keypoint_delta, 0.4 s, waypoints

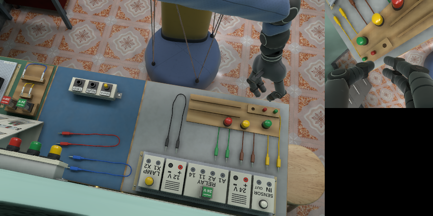R 357 861 370, 20 94 -27, -61 33 72, 18, tips 0 -21 177, 15 20 178, -15 19 178. Base. Camera 949, -2 94 34, 100 2 0

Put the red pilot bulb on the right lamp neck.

R520504498507496495502500501t500500500i500500500m500500500 B500500500
